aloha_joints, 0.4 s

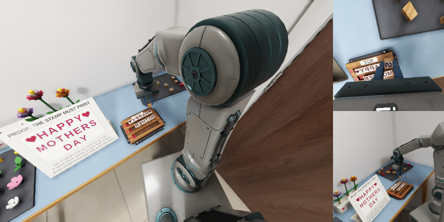R joints -21 2 -5 120 1 58 9, 415 105 80, 0 1 -100, 12 -99 -1, 23. Torso joints 327. Camera -4 129 531, 59 -18 -79, -28 -96 0
[-0.361, 0.038, -0.079, 2.087, 0.010, 1.015, 0.159, 0.21, 0.327]

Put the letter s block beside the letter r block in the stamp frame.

[-0.465, -0.021, 0.023, 2.156, 0.011, 1.013, 1.095, 0.00, 0.327]
